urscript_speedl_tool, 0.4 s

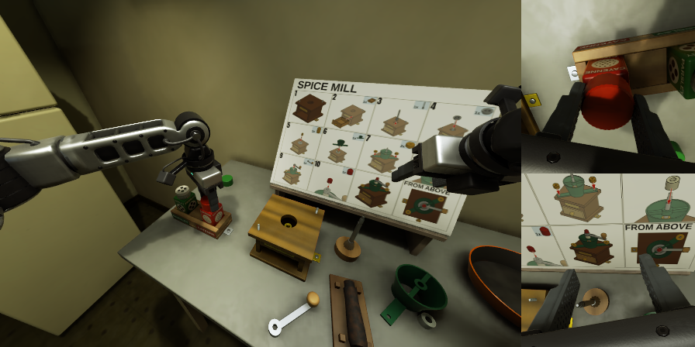R 305 203 268, 14 78 61, 97 1 -23, 61. L -142 343 348, 0 100 1, -65 -1 76, 46. Base. Camera 1269, 0 58 81, 100 0 0

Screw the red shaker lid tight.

speedl(in_tool([0.000, 0.000, 0.000, 0.00, 0.00, 0.00]), a=5) # right
rq_move(113) # right
speedl(in_tool([0.000, 0.000, 0.000, 0.00, 0.02, 0.00]), a=5) # left
rq_move(113) # left
set_base([0.000, 0.000, 0.000])
